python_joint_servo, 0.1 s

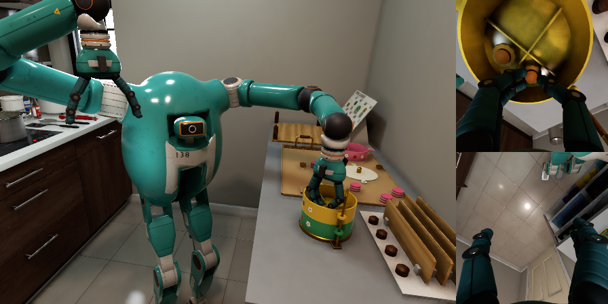R joints 109 95 -56 119 129 -113 -31, 288 -301 357, 0 0 -100, 0 100 0, 126, tips 0 -75 146, 12 74 147, -12 74 147. L joints 90 50 -75 73 -87 87 46, 564 200 96, 0 0 -100, 100 7 0, 15, tips 0 17 146, 12 -16 147, -12 -15 147. Torso joints 481. Base. Camera 984 -420 519, -77 52 -36, 55 83 3
right.servo_j([1.899, 1.659, -0.975, 2.075, 2.243, -1.965, -0.542])
right.gripper.move(0.126)
right.move_thumb(0.000, -0.075, 0.146)
right.move_index(0.012, 0.074, 0.147)
right.move_middle(-0.012, 0.074, 0.147)
left.servo_j([1.578, 0.867, -1.305, 1.271, -1.518, 1.518, 0.800])
left.gripper.move(0.015)
left.move_thumb(0.000, 0.017, 0.146)
left.move_index(0.012, -0.016, 0.147)
left.move_middle(-0.012, -0.015, 0.147)
torso.move(0.481)
base.move(0.000, 0.000, 0.000)

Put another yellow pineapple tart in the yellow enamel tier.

left.servo_j([1.578, 0.866, -1.305, 1.271, -1.518, 1.518, 0.801])
left.gripper.move(0.021)
left.move_thumb(0.000, 0.020, 0.146)
left.move_index(0.012, -0.019, 0.147)
left.move_middle(-0.012, -0.019, 0.147)
